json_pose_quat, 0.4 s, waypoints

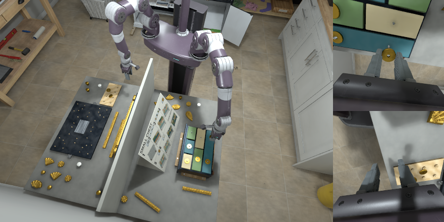R 300 -236 150, 1 0 -100, 96 27 1, 43. L 438 502 170, 1 -1 -100, -95 -30 -1, 30. Base. Camera 971 444 1255, -44 -22 -87, -50 86 3
{"right": {"position": [0.300, -0.236, 0.150], "rotation": [0.004, 0.605, 0.796, 0.002], "gripper": 0.043}, "left": {"position": [0.438, 0.502, 0.170], "rotation": [0.000, -0.807, 0.590, -0.008], "gripper": 0.030}, "base": [0.000, 0.000, 0.000]}

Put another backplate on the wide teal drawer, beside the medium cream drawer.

{"left": {"position": [0.438, 0.502, 0.147], "gripper": 0.027}}
